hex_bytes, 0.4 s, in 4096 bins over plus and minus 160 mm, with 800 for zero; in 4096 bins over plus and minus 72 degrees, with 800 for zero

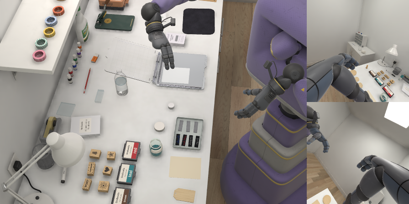R -4 1172 1090, 12 84 -53, 18 -55 -82, 83, tips 17 -11 104, 26 92 107, 7 92 107. L 264 1251 953, -68 67 29, 34 -7 94, 83, tips 17 11 104, 26 -92 107, 7 -92 107. Camera 1729, -4 79 61, 100 5 0

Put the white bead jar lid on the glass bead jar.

82C69265097A8217010008008008008008008008008008007FF8007FF800800800000800800800800800800800800800
